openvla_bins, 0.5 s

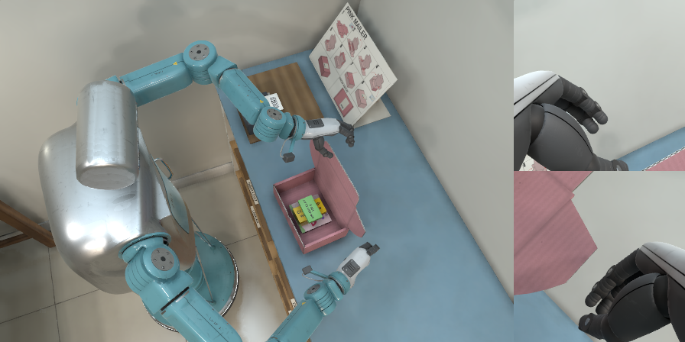R 321 236 1220, 56 -9 82, 53 -73 -44, 10, tips 15 34 124, 21 59 126, 4 59 125. L 224 -62 1134, 54 50 68, -81 52 25, 45, tips 15 -16 125, 21 -77 125, 4 -76 125. Base. Camera 1354, -4 -44 -90

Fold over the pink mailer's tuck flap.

128 128 128 128 128 128 27 128 128 128 128 128 128 128 128 128 131 135 139 128 128 128 76 128 121 128 128 134 128 128 134 128 128 128 128
